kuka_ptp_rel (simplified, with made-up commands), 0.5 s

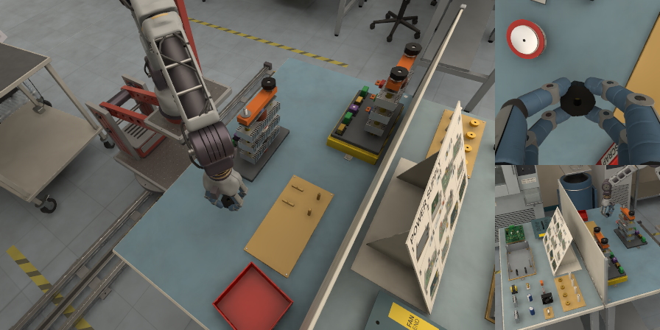R joints 31 26 104 0 51 -47, 766 -274 85, 0 1 -100, 96 28 0, 14, tips 19 -15 146, 18 16 145, -18 14 145, -18 -15 145. Torso joints 320. Camera 1057 -511 766, -37 44 -82, 83 56 -8

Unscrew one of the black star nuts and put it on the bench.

PTP_REL {A1 0.51, A2 4.91, A3 1.46, A4 0.17, A5 -6.14, A6 10.89}
GRIP(13.7)
SET_thumb({thumb_x 1.0, thumb_y -14.8, thumb_z 5.9})
SET_index({index_x -1.0, index_y 21.9, index_z 9.9})
SET_middle({middle_x -1.0, middle_y 18.7, middle_z 8.5})
SET_ring({ring_x -1.0, ring_y -21.0, ring_z 9.9})
